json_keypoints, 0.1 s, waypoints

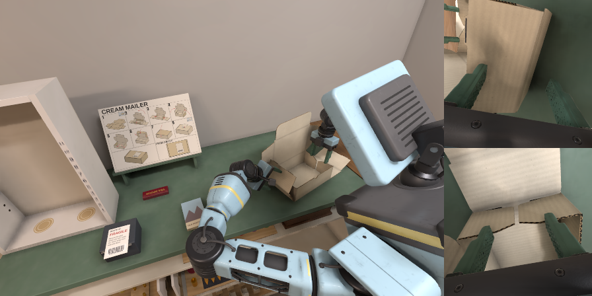R 533 -184 85, -2 9 -100, -100 -8 1, 67. L 517 108 103, 6 -75 -66, -4 66 -75, 78. Base. Camera 8 561 753, 74 -34 -58, -47 -88 -8
{"right": {"points": [535.6, -194.5, 204.9, 577.0, -180.7, 84.9, 490.0, -187.3, 85.8]}, "left": {"points": [510.0, 197.7, 182.0, 514.8, 139.9, 66.1, 518.5, 75.6, 139.6]}, "base": [0.0, 0.0, 0.000]}

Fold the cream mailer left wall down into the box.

{"right": {"points": [538.2, -196.0, 191.8, 578.1, -182.4, 71.1, 490.0, -189.3, 73.5]}, "left": {"points": [516.8, 137.0, 178.4, 521.1, 82.1, 63.5, 524.7, 22.0, 124.1]}, "base": [0.3, 0.2, 0.000]}
